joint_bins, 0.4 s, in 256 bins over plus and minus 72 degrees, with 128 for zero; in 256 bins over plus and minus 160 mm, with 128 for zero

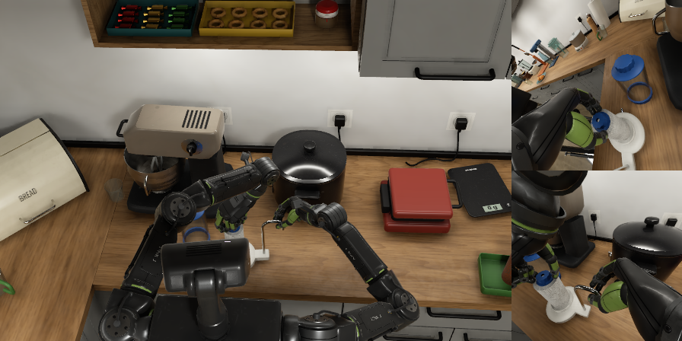R joints 45 44 -38 107 -111 60 -132, 521 -112 173, -9 64 -77, 99 14 1, 10, tips 15 34 125, 23 59 125, 7 59 125, -10 40 67, -21 39 60. L joints 102 -11 -116 46 113 -116 170, 503 25 179, 0 1 -100, 49 -87 -1, 39, tips 15 -20 125, 24 -73 125, 7 -74 126, -10 -40 66, -21 -40 59. Torso joints 467. Camera -603 -194 1637, 67 9 -74, 8 -100 -4

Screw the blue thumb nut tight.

128 128 128 128 128 128 128 26 128 128 128 128 128 128 128 128 128 128 128 128 128 128 128 128 128 128 126 128 128 127 95 128 126 128 128 130 128 128 130 128 128 128 128 128 128 128 128
